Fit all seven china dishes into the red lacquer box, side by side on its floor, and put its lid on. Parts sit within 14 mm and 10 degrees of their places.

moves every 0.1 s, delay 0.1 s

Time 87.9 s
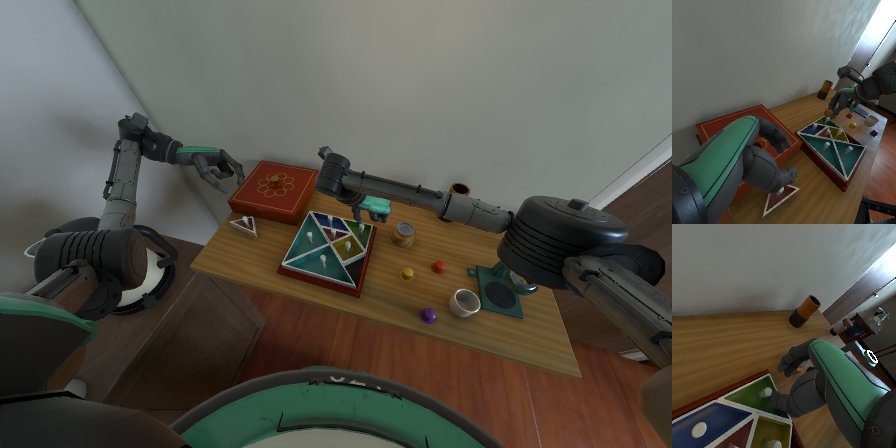C551 R523612348496599512593499536030t515524624i523569625m506569625r490540565l478539559e574558290 L432597362552567448429500429028t515475624i523432625m507432626r490459566l479461559e414571293 E508548

R530486494514495507500r500500501e550496482 L502506499508517507500
R531487494515495507500e549496478 L502506498508517506500
R531486494515495507500 L502507498508516505500
R530487494515495507500 L502507499508516505500
R530487495515494508500 L502507499509517505500
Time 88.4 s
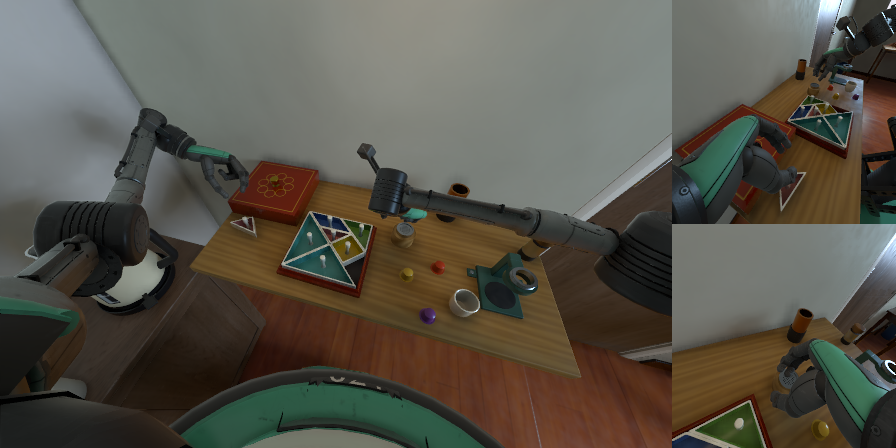C551 R539604346482591537590500544030t515525624i523569625m506569625r490540566l479539560e599556277 L432601361528579446411501454028t515475624i523432625m507432626r490459566l479461559e417563299 E508548

R531487495515494508500 L502507498509517504500
R532487495515495508500 L502507497509517503500
R532488495515495509500 L501506497509517503500
R531488495514495509500 L501507498509517502500
R530488495514495509500 L502507497510517501500
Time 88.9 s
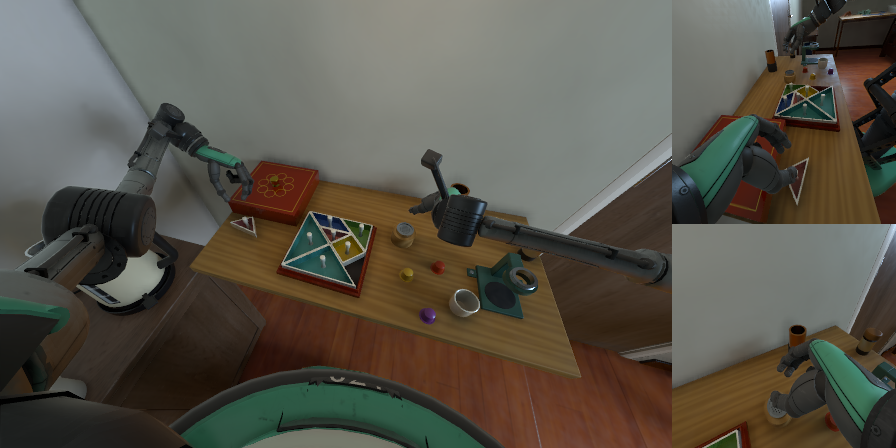C551 R556596345463572559584500554030t515525624i523569625m506569625r490540566l479539560e618552255 L432606360506590456401500487028t515475624i523432625m507432626r490459566l479461559e420561301 E508548

R529488496513495509500 L502507497510516501500
R525490496511495508500 L501508497509516500500
R519492497508496506500 L500508497509517500500
R511496498505498504500 L501508497509517499500
R505498499503499502500 L500508497509516498500e495506495
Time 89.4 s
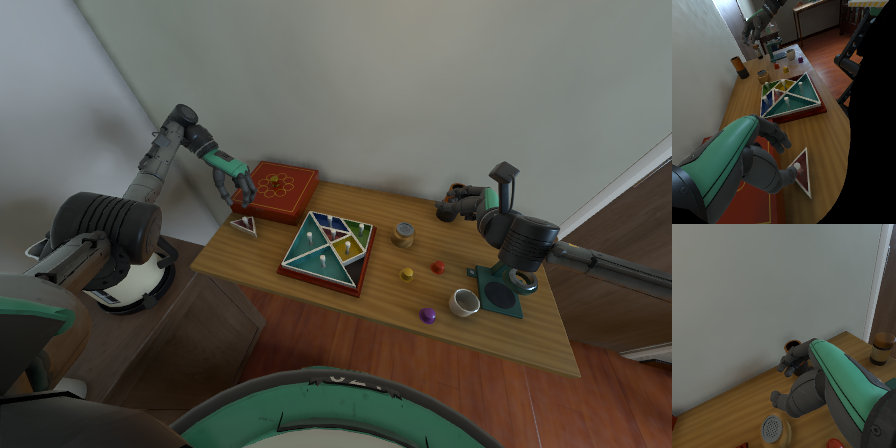C551 R565592343452558566581500559030t515525624i523569625m506569625r490540566l479539560e626547238 L432610359496595471401500515028t515475624i523432625m507432626r490459566l479461559e420565300 E508548

R502499500 L500507497509516498500e493505494
L500508497509517497500e493504493
L500507497509517497500e492503495
L500508497509517496500e490501494
L499508497508516496500e489499495
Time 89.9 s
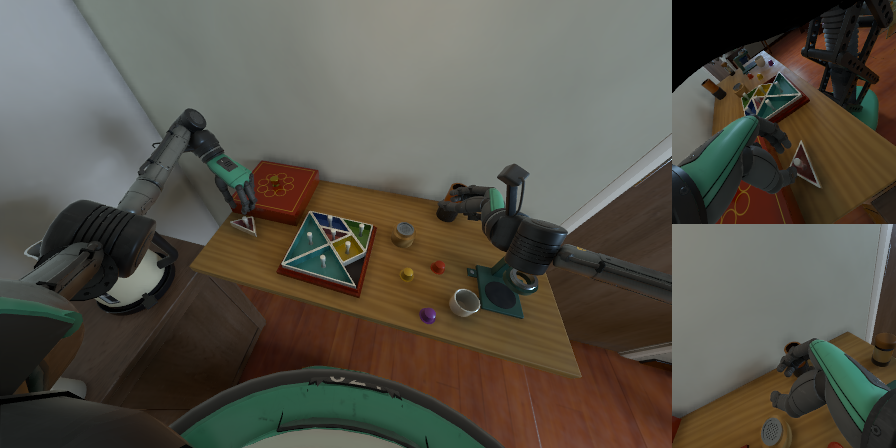C551 R566592343451557566580500559030t515525624i523569625m506569625r490540566l479539560e626546237 L432614358495599489410500544028t515475624i523432625m507432626r490459566l479461559e416567296 E508548

L499508497507515495500e491498495
L499507497506512496500e493499497
L499506498504509497500
L500505499502505498500
L501503500501502499500
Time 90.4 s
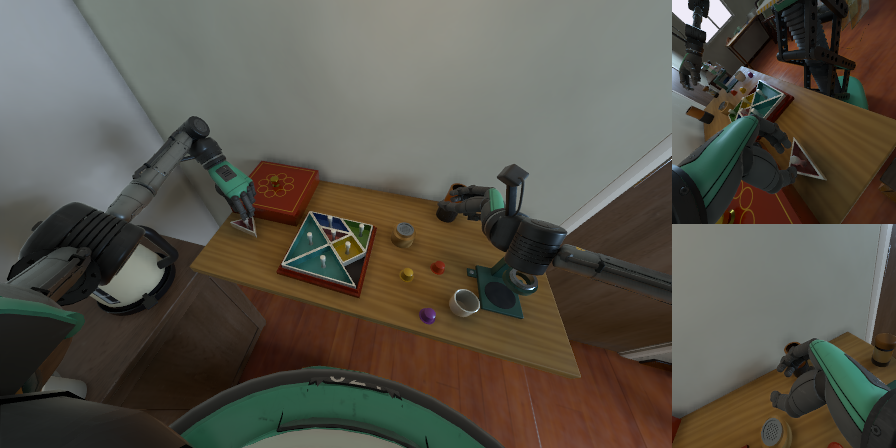C551 R566592343451557566580500559030t515525624i523569625m506569625r490540566l479539560e626547237 L432618358500600499421500561028t515475624i523432625m507432626r490459566l479461559e413567295 E508548

hold
hold
Li500501500m500501500
L500504500t500496500i500505500m500505500
L501508500
L501512500501501499500t500496500
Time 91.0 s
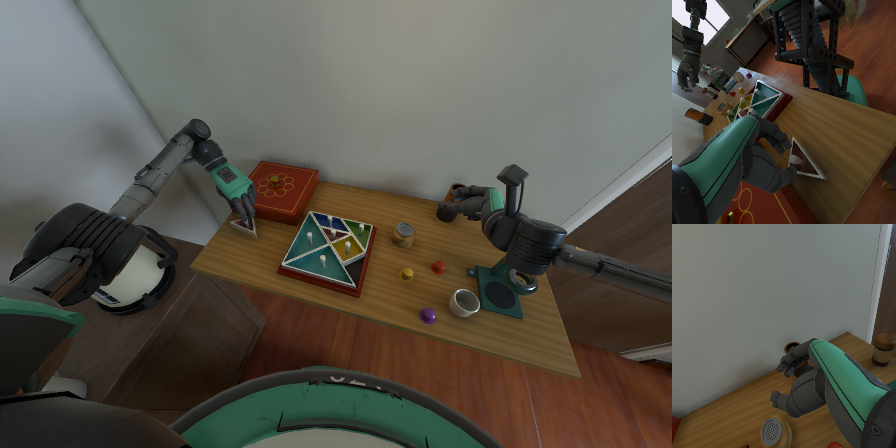C551 R566592343451557566580500559030t515525624i523569625m506569625r490540566l479539560e626547237 L432620358500600499421500561021t515472624i523435626m507436626r490459566l479461559e413567295 E508548

L501513500t500497500i500502500m500503499
L500511500500500500500t500499500m500500499
L500506499m500499500
L500502500
Li500499500
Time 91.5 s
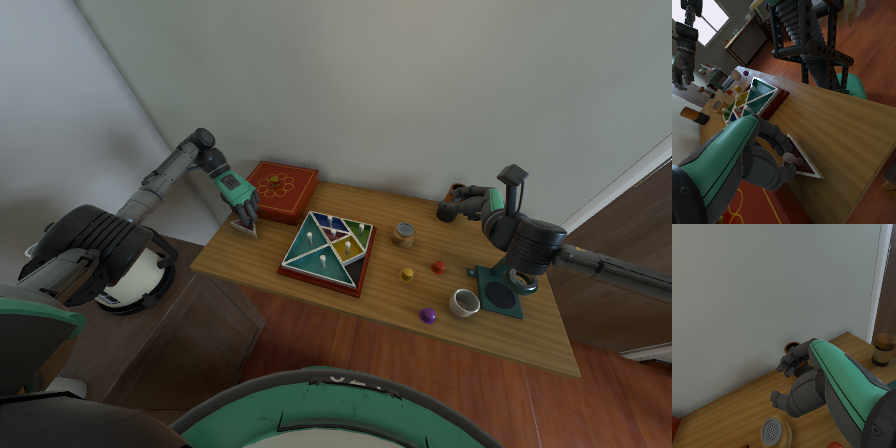C551 R566592343451557566580500559030t515525624i523569625m506569625r490540566l479539560e626546237 L432625358500600500421501561018t515470624i523437626m507436625r490459566l479461559e415568295 E508548

L500500500
Lt500498500i500503500m500503500
Lt500496500i500505500m500505500
Lt500496500i500506500m500506500
Lt500496500i500506500m500506500
Lt500496500i500506500m500506500
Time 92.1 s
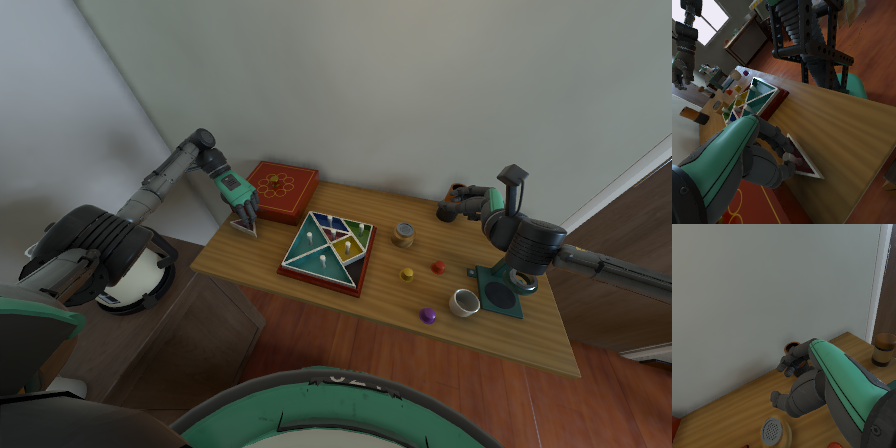C551 R566592343451557566580500559030t515525624i523569625m506569625r490540566l479539560e626546237 L432625358500600500421501562009t515467624i524442626m507444626r490459566l479461559e415568295 E508548

Lt500501500i500501499m500506500
Lt500498499i500503499m500501499
Lt501493498i499504498m499501498l500500499
Lt501487496i499506498m499502497r500500497l501500497
Lt501490498m500503499
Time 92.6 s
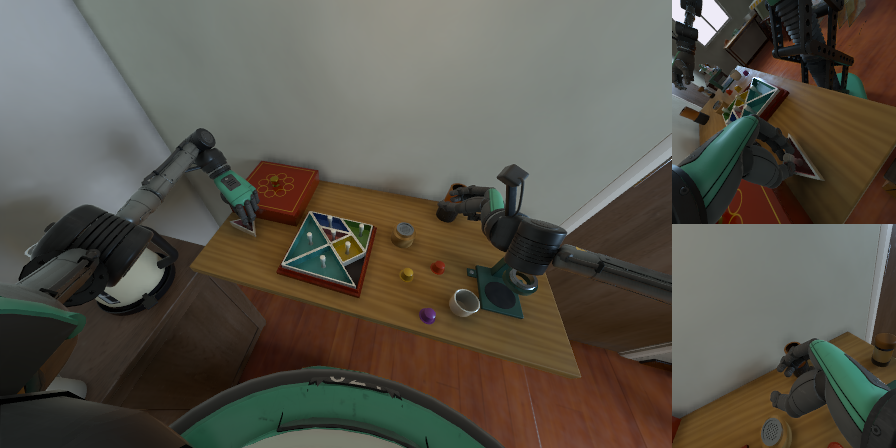C551 R566592343451557566580500559030t515525624i523569625m506569625r490540566l479539560e626546237 L432625358500600500421501561006t515466624i524444626m506446624r490459565l479461558e415568295 E508548

Lr500500497l501499497
Lr500500497l501500498
Ll500500498
Lt502491497r500500497l500500498
Li498506498l500500498
Lr500499497l500499498
